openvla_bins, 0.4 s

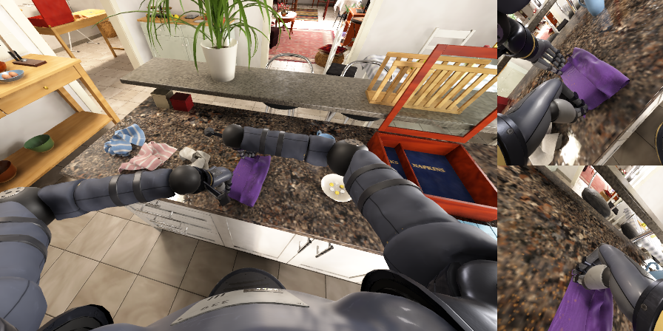R -22 -47 714, 0 62 79, 34 -74 58, 0, tips 15 38 126, 21 51 126, 3 48 126, -13 47 122, -28 49 109. L -83 91 606, 1 61 79, -54 67 -51, 0, tips 14 -43 124, 21 -50 125, 4 -47 125, -13 -47 122, -27 -49 109. Base. Head -6 52. Camera 546, 0 -62 -78

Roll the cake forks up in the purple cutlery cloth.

127 130 127 128 128 128 0 128 128 128 128 128 128 128 128 128 128 128 128 128 128 128 128 127 129 128 128 128 0 128 128 128 128 128 128 128 128 128 128 128 128 128 128 128 128 128 128 128 128
